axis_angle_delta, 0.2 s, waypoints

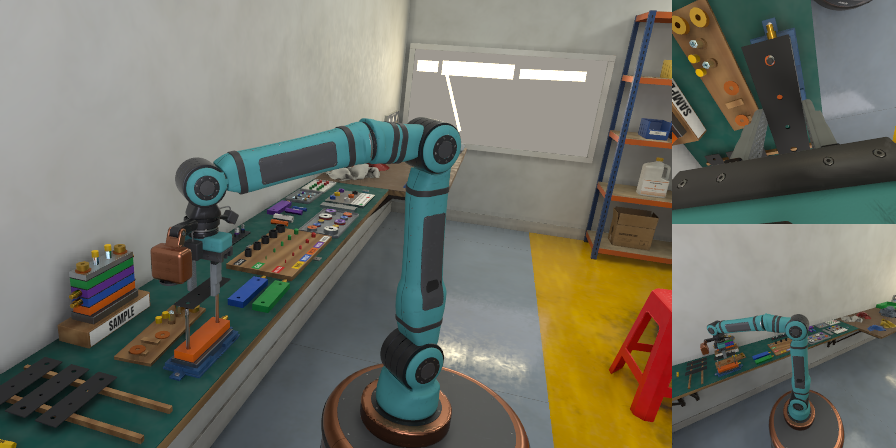R 590 226 955, 0 0 -100, -92 39 0, 43. Base. Camera 435 1218 1442, -11 -94 -32, -99 9 6

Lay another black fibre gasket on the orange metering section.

position: 0.2 0.1 -0.6; gripper: 3.9
base: 0.0 0.0 0.0
